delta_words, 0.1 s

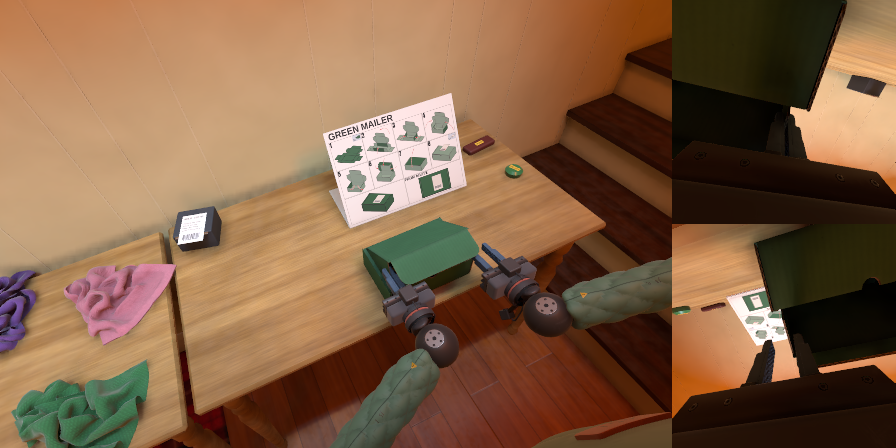R 273 756 547, -39 14 91, -92 -1 -39, 28. L 46 766 505, -39 5 92, -92 2 -40, 2. Base. Camera 1659, -8 75 66, 99 11 0

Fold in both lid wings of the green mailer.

R right 22 up 21 away 7 tipnear 12 ccw 4 tipright 8 L right 0 tipaway 0 close 2 B500500500
